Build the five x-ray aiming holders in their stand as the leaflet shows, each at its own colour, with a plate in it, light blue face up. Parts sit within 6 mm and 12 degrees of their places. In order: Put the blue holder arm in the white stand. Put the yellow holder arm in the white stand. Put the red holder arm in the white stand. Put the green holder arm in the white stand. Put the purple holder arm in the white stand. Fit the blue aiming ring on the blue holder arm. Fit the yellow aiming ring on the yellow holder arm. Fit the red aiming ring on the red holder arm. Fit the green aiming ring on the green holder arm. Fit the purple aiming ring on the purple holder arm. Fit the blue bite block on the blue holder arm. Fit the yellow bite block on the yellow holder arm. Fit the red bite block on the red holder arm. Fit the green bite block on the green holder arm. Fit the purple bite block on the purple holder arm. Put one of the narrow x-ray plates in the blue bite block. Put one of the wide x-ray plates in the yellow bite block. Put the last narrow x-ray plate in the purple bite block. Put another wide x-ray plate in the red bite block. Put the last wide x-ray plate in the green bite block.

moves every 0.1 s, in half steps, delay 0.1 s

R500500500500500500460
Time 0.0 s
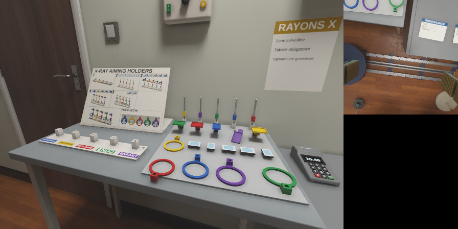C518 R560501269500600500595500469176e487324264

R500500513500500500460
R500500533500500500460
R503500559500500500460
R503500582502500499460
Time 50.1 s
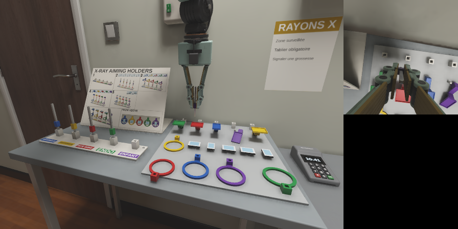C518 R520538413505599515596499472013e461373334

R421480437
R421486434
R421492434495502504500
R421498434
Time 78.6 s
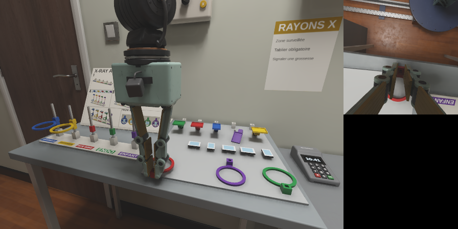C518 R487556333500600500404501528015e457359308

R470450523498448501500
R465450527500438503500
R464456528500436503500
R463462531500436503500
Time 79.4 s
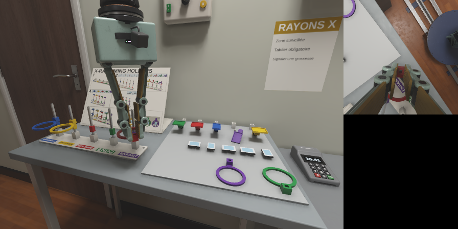C518 R472537345502600499420501440015e433349302

R463470531501434504500
R463470531501434504500
R460470531502436503500
R460474533502436503500
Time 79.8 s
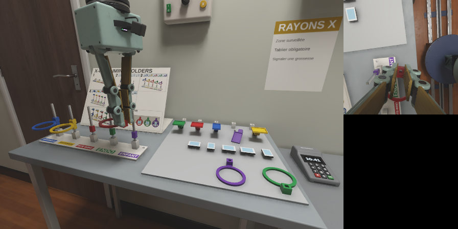C518 R464530352502600500459500409015e425346299

R460476533500434503500
R459478535500434503500
R455480537501436504500
R454484538501436504500
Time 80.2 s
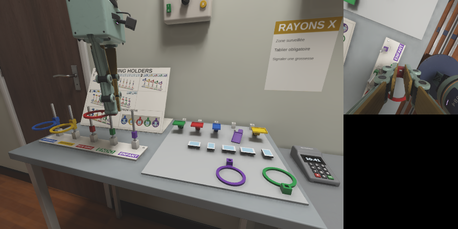C518 R455525359502600499508499400015e419345299

R452488540501434504500
R451492541502434503500
R448496543502436503500
R444500546501436504500
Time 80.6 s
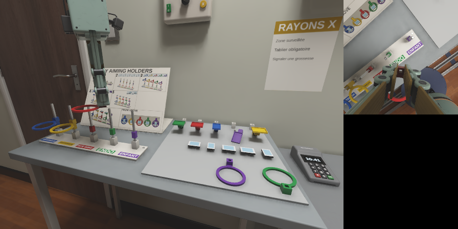C518 R444522368502600500556499417015e414345301

R443504547501434504500
R443508547501436504500
R446510544502442503500
R454510538504452505500
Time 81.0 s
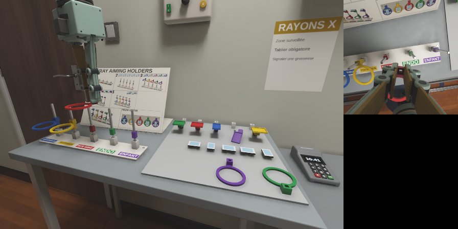C518 R432523378502600499588498453015e410347308

R465508527504464505500
R479506519501478504500
R490504510502490503500
hold
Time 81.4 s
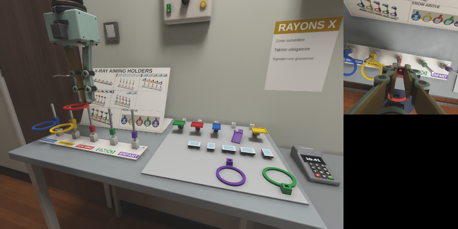C518 R426524384500600500597500476015e409348311

R499500498501500502500
hold
hold
R501510502
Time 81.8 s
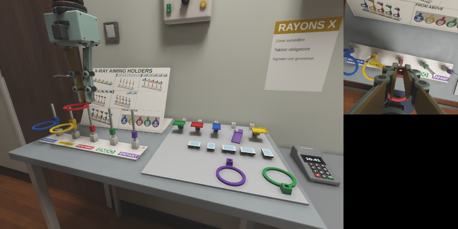C518 R425524384500600501597500476015e409348311

R501520502
R500526500
R499528498
R500544500
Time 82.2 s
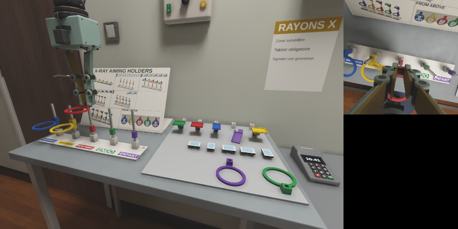C518 R425529384500600500597500476015e410350316

R500556500502500499500
R500560500
R499550498
R499538498503500500500
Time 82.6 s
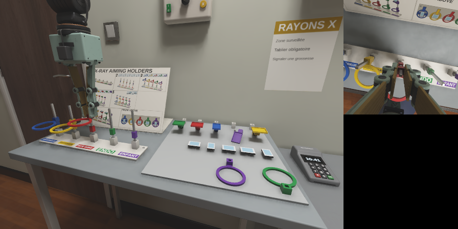C518 R425542384500600501597500476015e412355327

R499522498
R500510500
hold
hold
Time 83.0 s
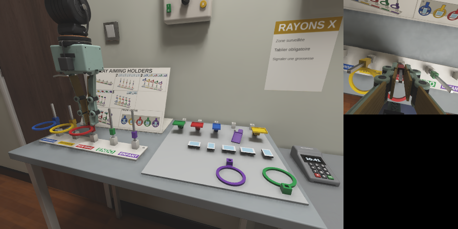C518 R425545384500600502597500476015e413356329

R500502500500500500517
hold
hold
hold
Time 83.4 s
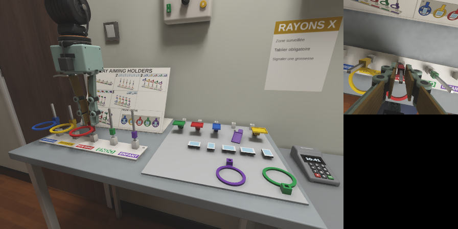C518 R425545384500600502597500476032e413356329

R500496500
R498484491500506500500
R494466479500512500500
R491446462500520500500
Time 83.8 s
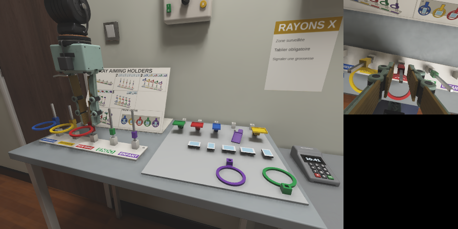C518 R425541382500600502596500472032e412354324

R494432449500530500500
R505424438498542501500
R521428436498552501500
R545446437497558502500
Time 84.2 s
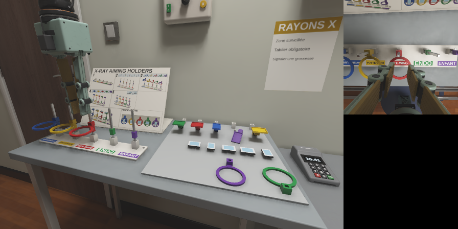C518 R426526369501600503583501444032e408344301

R567464443497562502500
R586488454496562501500
R595504459494562499500
R601518467494560499500
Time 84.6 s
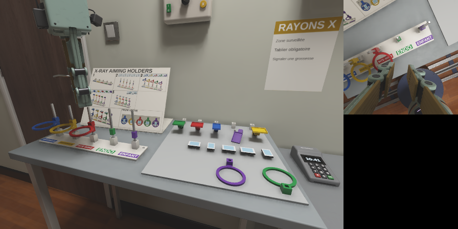C518 R440521359499600504553504416032e413342291

R601522467495558496500
R602524469496558495500
R604524470496558495500
R604524470496556495500
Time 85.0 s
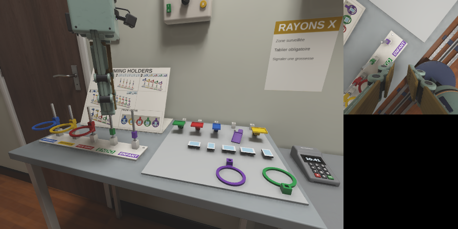C518 R462525352498600503511503401032e426345295

R604524470495556494500
R604522470495558494500
R604522470495558494500
R602524469496556495500
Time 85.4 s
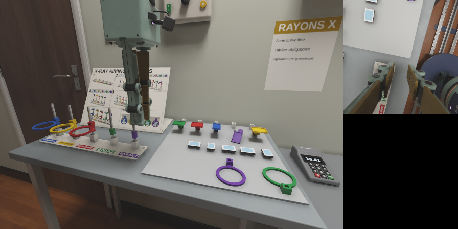C518 R484530345498600502468502405032e440349297

R601524470496556495500
R604524470496558495500
R604524470496558495500
R605524469496556495500
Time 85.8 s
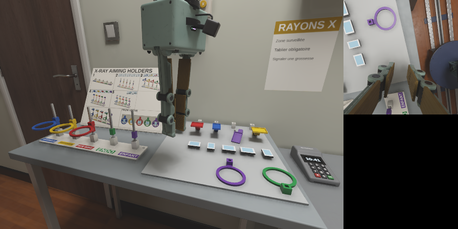C518 R506535339498600502431500428032e455355297

R602522469496556495500
R602524469496556495500
R604526470496556495500
R604524470498558494500
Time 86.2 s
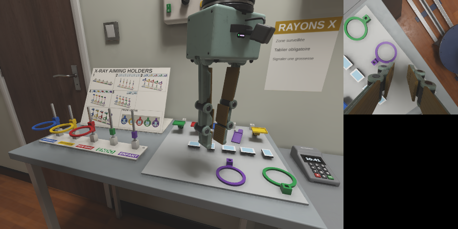C518 R528540332498600501407498463032e471362296

R604524470498556494500
R601528470496554495500
R595532472496552495500
R580530476498544494500
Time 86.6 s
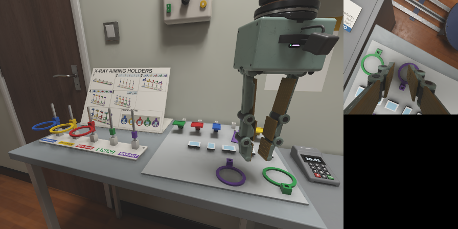C518 R550545325498600500400498505032e486370295

R564530481498534494500
R541530488498522494500
R524526494499512496500
R509514498
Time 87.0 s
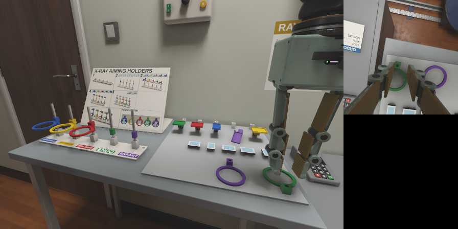C518 R562551322498600500404498528032e494376294

hold
R500500500
hold
R500504500
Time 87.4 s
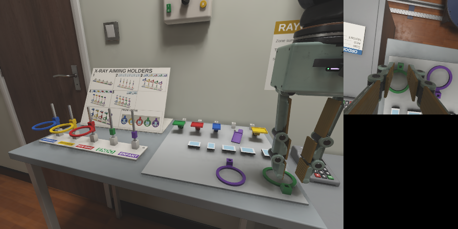C518 R563552321500600500404500529032e494376295

R500514500500502500500
R500528500
R502534499
R502532499
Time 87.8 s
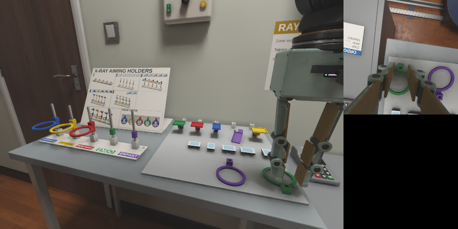C518 R562556321499600500404500529032e497379296

R500524500
R500514500
R500506500
hold
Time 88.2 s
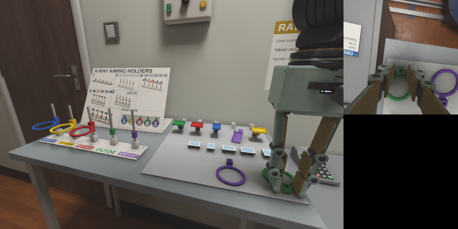C518 R563561321499600500404500529032e499381296

hold
R500500500500500500468
hold
hold
hold
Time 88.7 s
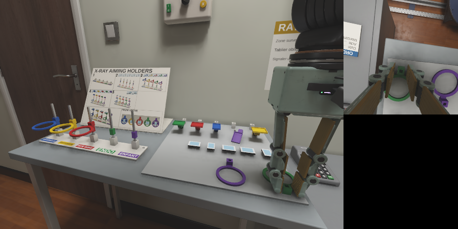C518 R563561321500600500404500529016e499381296

hold
hold
hold
hold
R496486501
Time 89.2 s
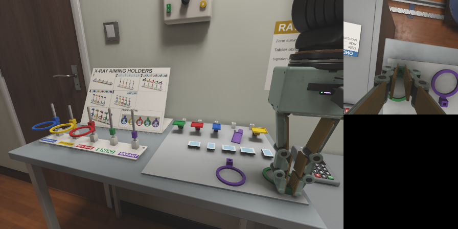C518 R563561321500600500404500529015e499381296

R491472505500494500500
R474464512500484500500
R456466522500474500500
R435460530498460501500
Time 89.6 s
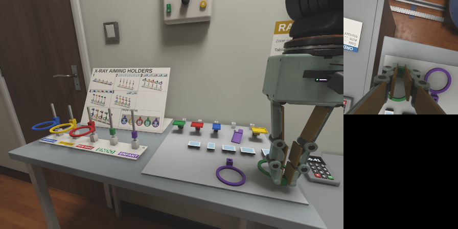C518 R555553325501600500401501514015e492375297

R424452536498450501500
R417452539500444503500
R414456539501440504500
R415462538501438504500
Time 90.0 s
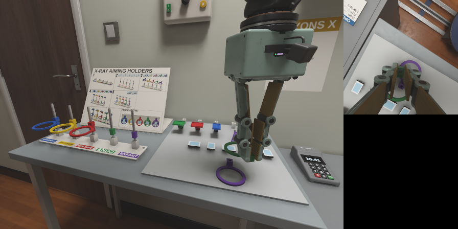C518 R539544333502600499403502476015e475365299

R418466538499436506500
R423472537499436506500
R426476535501436507500
R429478532502436506500
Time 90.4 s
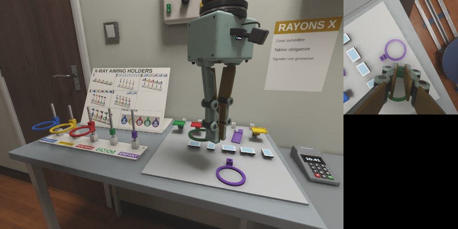C518 R520537342502600499430501428015e462359301

R427480534501436504500
R427480534501438504500
R430480534501438504500
R430480534501436504500
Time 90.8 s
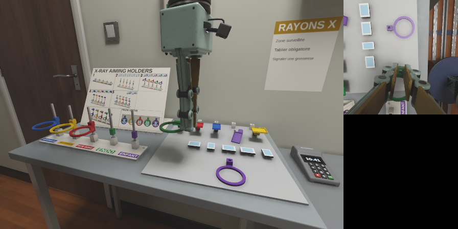C518 R506533348502600499466500406015e451354303

R427480534501436504500
R430480534501436504500
R430480534501436504500
R429480535501436504500
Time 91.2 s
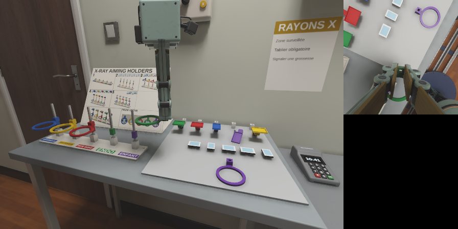C518 R491528356502600499515499401015e440351303

R427480534501436504500
R427482534501436504500
R427482534502438506500
R424484536502438506500
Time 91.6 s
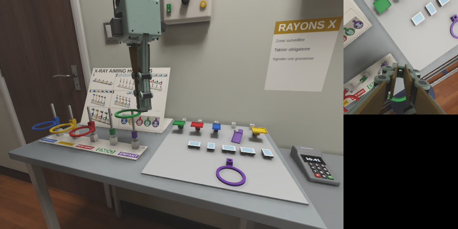C518 R475524363502600500560499420015e429348303

R423488537501436504500
R419494540501438504500
R417498539501442504500
R426506535501452504500
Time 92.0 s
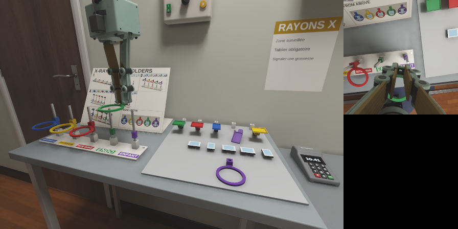C518 R457522372502600500590498456015e421347305

R438510528502464506500
R458510520502476506500
R473508514502486506500
R486504508
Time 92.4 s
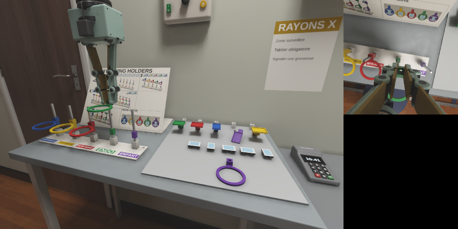C518 R447524377501600500597499476015e418348308

hold
hold
R503500500500500500500
hold
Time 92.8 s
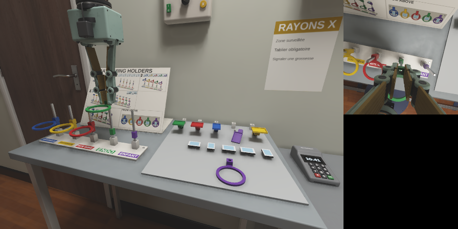C518 R446524377500600501597501476015e418348308

R500502500
R500510500
R500520500
R500526500
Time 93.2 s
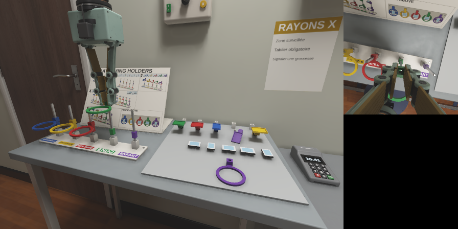C518 R446526377500600500597500476015e419349310

R500530500
R500542500502500499500
R500556500
R500560500
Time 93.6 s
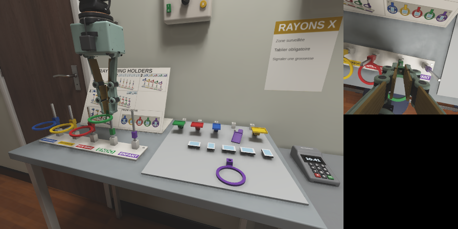C518 R446536377500600500597500476015e422352318

R500552500504500499500
R499536498
R499522498
R500510500
